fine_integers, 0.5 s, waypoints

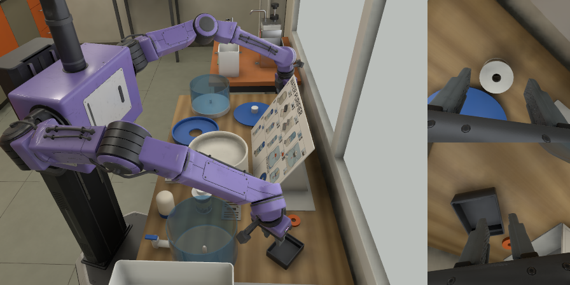R 653 -124 65, 12 23 -97, -90 44 0, 30. L 587 579 72, 11 11 -99, 70 -72 0, 78. Base. Camera 694 -674 850, -27 73 -63, 95 31 -5
65338,-12385,6483,-15450,24707,1948,2972,58692,57939,7212,-28483,-11560,-2222,7800,0,0,0

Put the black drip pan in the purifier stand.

65380,-12172,2950,-15446,24706,1945,2972,58677,57941,7222,-28482,-11562,-2225,7800,-4,0,0
